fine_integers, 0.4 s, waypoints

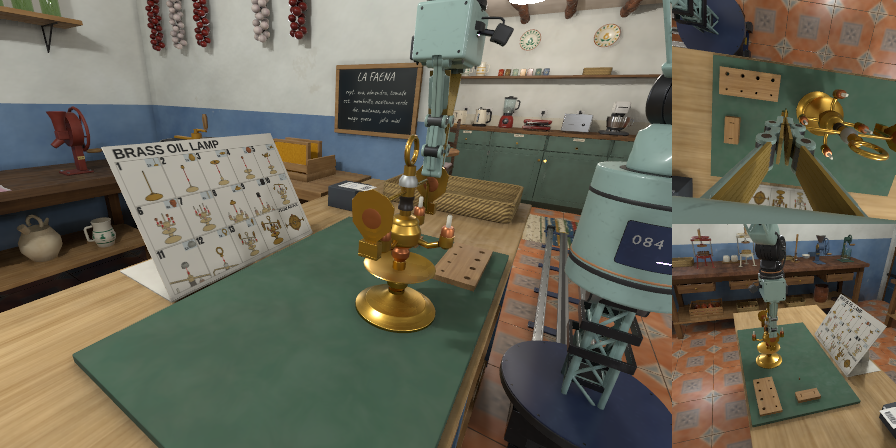R 591 -432 254, 0 0 -100, 100 -1 0, 1. Camera 1180 -260 355, -79 -50 -35, -55 84 3
59080,-43239,25420,22260,22147,40,96

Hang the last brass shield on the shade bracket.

59081,-43240,25387,22256,22144,34,1495
